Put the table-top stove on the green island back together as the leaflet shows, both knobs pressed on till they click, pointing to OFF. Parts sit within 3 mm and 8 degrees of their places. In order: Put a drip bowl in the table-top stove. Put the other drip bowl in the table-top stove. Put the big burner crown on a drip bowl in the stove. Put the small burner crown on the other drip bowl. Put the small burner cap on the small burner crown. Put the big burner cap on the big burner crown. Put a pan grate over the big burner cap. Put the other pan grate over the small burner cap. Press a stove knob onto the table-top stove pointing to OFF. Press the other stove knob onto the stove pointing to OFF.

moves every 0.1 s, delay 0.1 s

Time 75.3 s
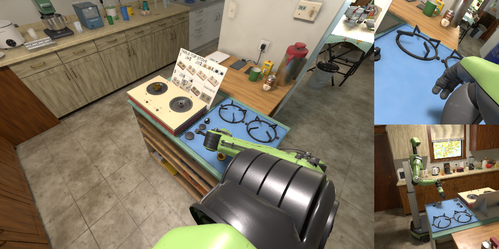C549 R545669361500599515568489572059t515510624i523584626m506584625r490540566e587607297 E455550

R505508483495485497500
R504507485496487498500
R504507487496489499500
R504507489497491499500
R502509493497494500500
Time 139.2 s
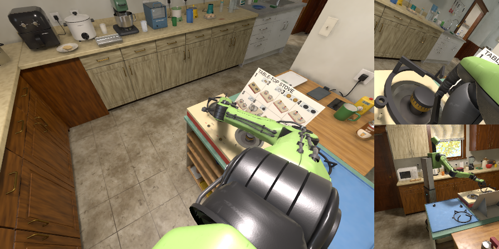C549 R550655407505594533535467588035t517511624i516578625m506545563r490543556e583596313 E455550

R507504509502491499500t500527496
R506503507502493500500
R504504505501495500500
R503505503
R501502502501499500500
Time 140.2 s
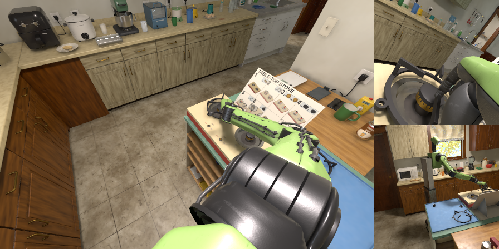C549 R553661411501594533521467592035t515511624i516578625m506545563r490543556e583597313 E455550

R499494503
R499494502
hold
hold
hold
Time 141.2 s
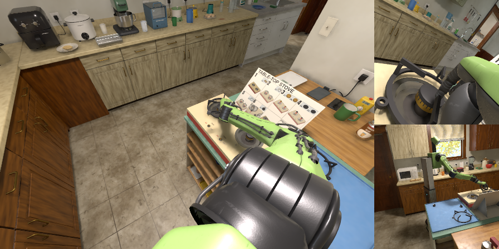C549 R553662412503594533524468592035t517511624i515578625m506545563r490543556e581599313 E455550

R501499500501500500500
R500500500
R500500501
R500500501501500500500t500526495
R500500501501500500500
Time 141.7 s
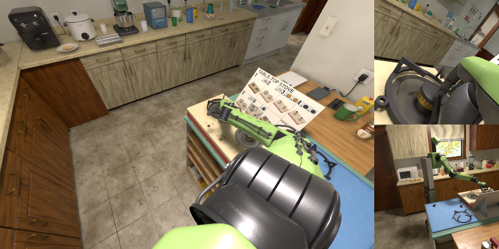C549 R553664412503595532524468592035t516511624i515578625m506545563r490543556e580601313 E455550

R500500501
R501500501
hold
hold
hold
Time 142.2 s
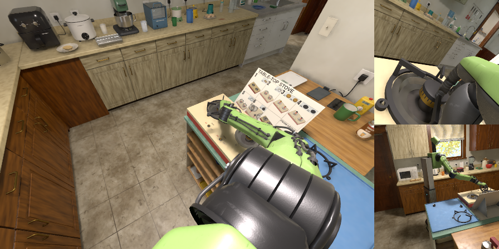C549 R552665412502595531524469592035t515511624i515578625m506545563r490543556e579602313 E455550

hold
R501498501500500500500t501515499i501486498
Rt500501500i500499500
Rt500498500i500501500
Rt500497500i500502500
Rt500496500i500502500
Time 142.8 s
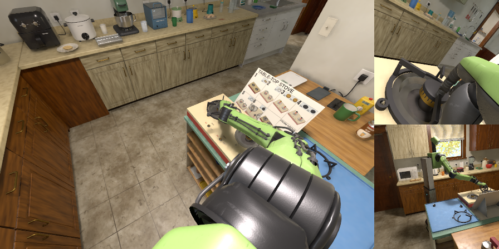C549 R552665412502595531524469592038t515509624i515580625m506545563r490543556e579602313 E455550

Rt500494500i500507500m500499502r500499502
Rt500492500i500510500m500499506r500499505
Rt500496500m500498507r500499505
Rm500500506r500499506
Rt500501500m500500505r500499505
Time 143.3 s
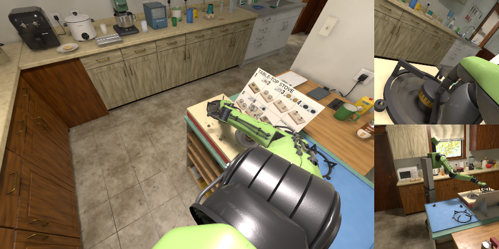C549 R553665413502595532524469592050t515502624i514591625m506543570r490541561e579602313 E455550

Rr500499504
Rm500500502
R500499500
hold
R500494500500500499500m500500501
R500485500502501499500
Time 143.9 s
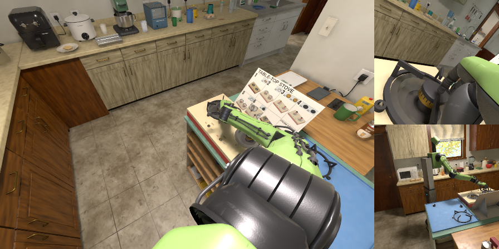C549 R553664413503595532524469592050t515502624i514591625m506543574r490540566e579602313 E455550

R502475500503500499500
R506470500504498498500
R508470502504497498500
R508474503504497498500
R506478503503496498500
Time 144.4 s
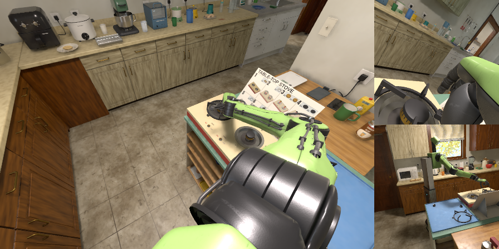C549 R555650414505592538520461590050t515502624i514591625m506543574r490540566e587589316 E455550

R503484502
R501490501501498499500
hold
hold
hold
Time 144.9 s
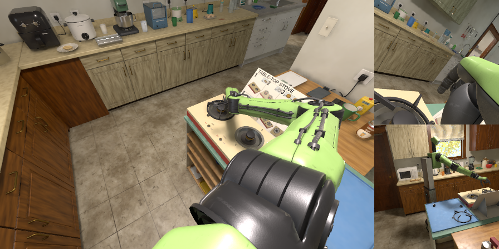C549 R557644415505591541516459590050t515502624i514591625m506543574r490540566e590577319 E455550

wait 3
R499501499
R499502499
hold
R500501499500500500500
R500500499
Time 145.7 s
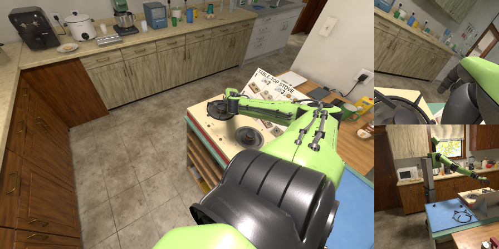C549 R557645415505591541516459590050t515502624i514591625m506543574r490540566e590578319 E455550

hold
B500500497
B500500486
B500500470
R502500499 B500500460
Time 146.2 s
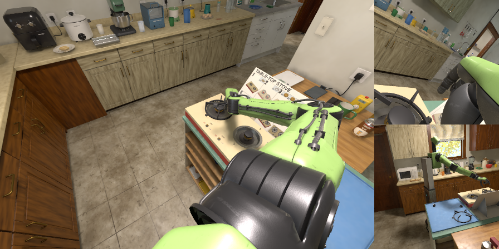C549 R557645414505591540516459590050t515502624i514591625m506543574r490540566e589578320 E455550

B500500465
B500500480
R498499501500500500500 B496500488
R496500501 B489500480
R500500499 B481501463
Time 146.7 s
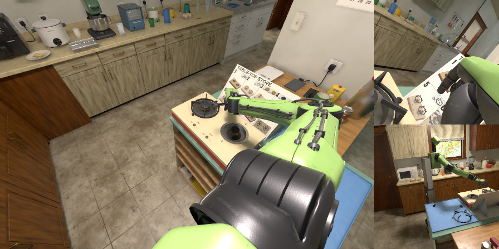C550 R557645414505591540516459590050t515502624i514591625m506543574r490540566e590577319 E455550

B474501448
R507498496 B469502439
B467502435
B468502437
B471501445
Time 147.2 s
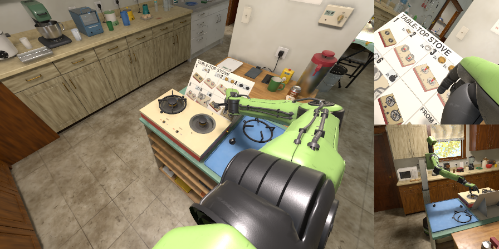C549 R557645414505591540516460590050t515502624i514591625m506543574r490540566e586577322 E455550

R497499501 B477501455
B485501470
R498501501 B494500487
R495501502
hold
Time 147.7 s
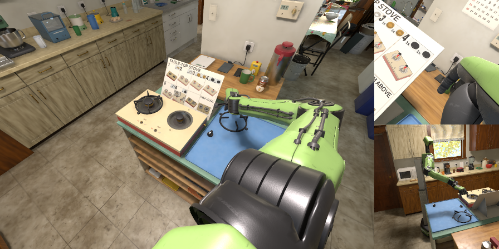C549 R557645415504591541516459590050t515502624i514591625m506543574r490540566e589577320 E455550

hold
hold
hold
hold
hold
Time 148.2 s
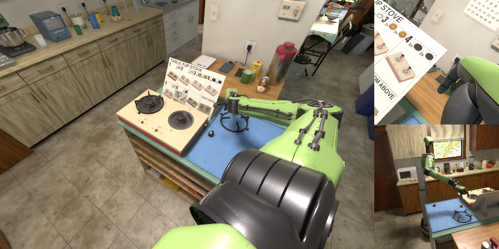C549 R557645415505591541516459590050t515502624i514591625m506543574r490540566e590578319 E455550

hold
hold
R507507498498498500500
R514516496497496500500
R521523494495494500500
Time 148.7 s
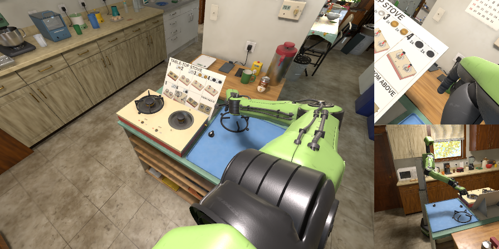C549 R559647414504592539514461591050t515502624i514591625m506543574r490540566e590578319 E455550

R525528492494493499500
R528530490494492499500
R529531487494492500500
R528527486495493500500
R524523486496494500500
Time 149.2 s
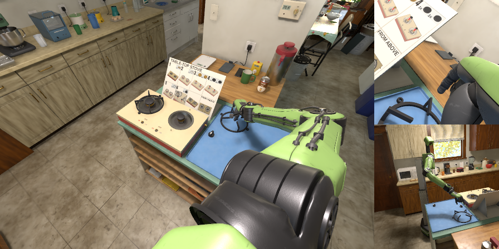C549 R573663408500596529501471596050t515502624i514591625m506543574r490540566e592581315 E455550

R519519488497495500500
R515517489498496500500
R509513494
R503510498
R500505500501500500500
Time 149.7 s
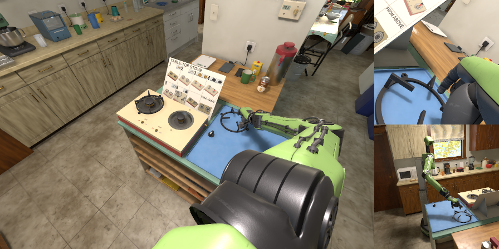C549 R581672403498597525494475597050t515502624i514591625m506543574r490540566e593587311 E455550

hold
hold
R500500499
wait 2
R500505500501499500500
R500510500502498500500
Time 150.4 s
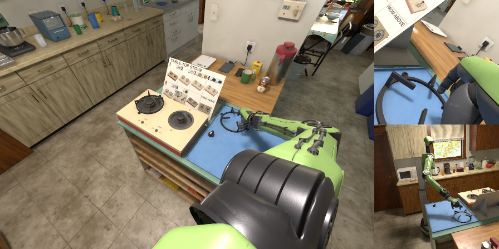C549 R581673403498597526494474596050t515502624i514591625m506543574r490540566e592589310 E455550

R500513500
R499513500502499500500
R499514500501501500500
R499514500501503500500
R499513500
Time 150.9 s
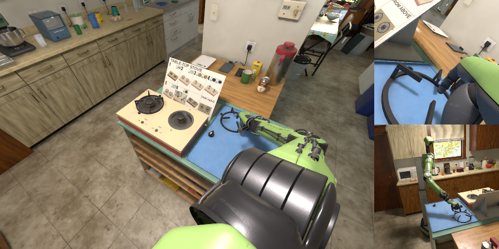C549 R581680403498596528493472596050t515502624i514591625m506543574r490540566e587597308 E455550

R499510500501501500500
R500506500
hold
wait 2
Rt500506500i500496500
hold
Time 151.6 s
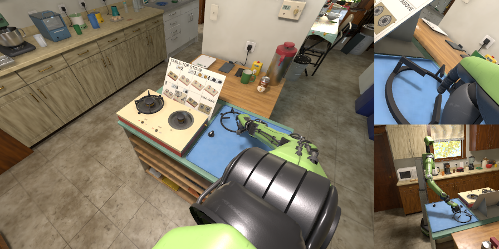C549 R581684404498596529495471596050t515503624i514591625m506543574r490540566e583602308 E455550

Rt500506500i500496500
Rt500505500i500496500
Rt500505500i500496500
Rt500504500i500496500
Rt500499500i500495500
Ri500495500
Ri500499500
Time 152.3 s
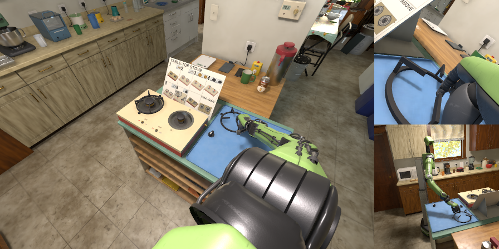C549 R581684404498596529495471596037t515511624i515583625m506543574r490540566e583602308 E455550

Rt500509500i501492500m500500499r500500499
Rt501519498i502483497m500500497r500500497
Rt502526496i503476495
Rt502524496m500500497r500500497
Rt502526496i503474495m500500497r500500497
Rm500500497
Rm500500497r500500497
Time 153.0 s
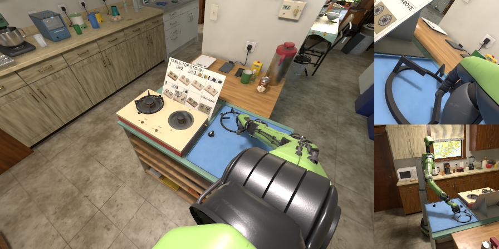C549 R581684403498596529495471596033t515513624i516579625m506543570r490540561e584602308 E455550

hold
Rt502525495m500500497r500501497
hold
Rm500500497
Rm500501498r500501499
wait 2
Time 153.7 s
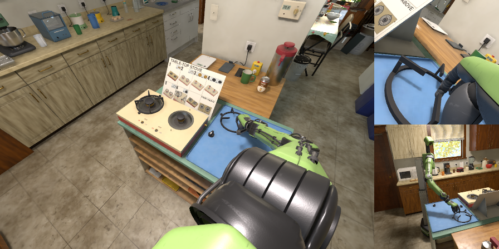C549 R581684403498596529495471596034t515513624i516580626m506544564r490542556e584602308 E455550

Rm500501499r499501499
hold
R499499503
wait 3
R501489502500499500500
R501480503
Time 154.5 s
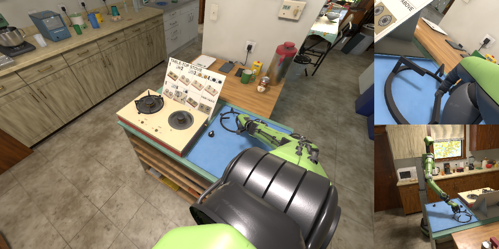C549 R581684403498596529495471596034t515513624i516579626m506545563r489543556e584602308 E455550

R499481506500505500500
R496488507500512501500t503526495i501475494
R494493508500516501500
R493496509501517501500
R494497508501517501500
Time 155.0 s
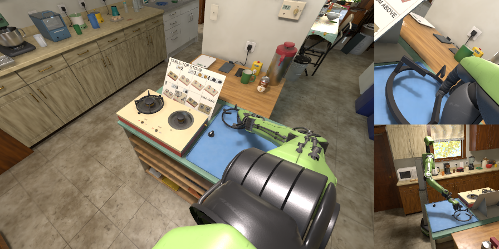C549 R579677405502596527512473595034t516513624i514579625m506545563r489543556e587596309 E455550

R494496508501518501500
R495494507501518501500
R494493505500518501500
R494492503500518501500
R495491502500517501500
